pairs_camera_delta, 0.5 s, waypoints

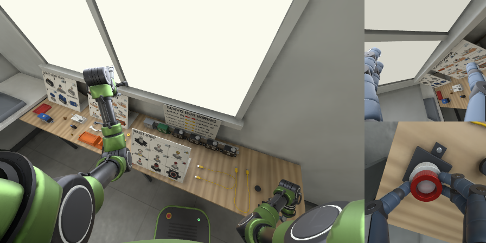R 544 524 835, 0 60 80, -20 -79 58, 39, tips 0 -28 146, 12 28 147, -12 28 147. L -372 -218 773, -22 -48 85, 10 86 51, 126, tips 0 75 145, 12 -74 147, -12 -74 147. Base. Camera 1781, 0 -59 -81

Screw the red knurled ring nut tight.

R: position x=+0 y=+1 z=+1 rotation rx=+0.4 ry=+21.7 rz=+29.4 grip=-16 thumb thumb_x=+0 thumb_y=+15 thumb_z=-6 index index_x=+0 index_y=-12 index_z=-3 middle middle_x=+0 middle_y=-14 middle_z=-5 | L: position x=+0 y=+0 z=+0 | base forward=+0 left=+0 turn_left=+0.0
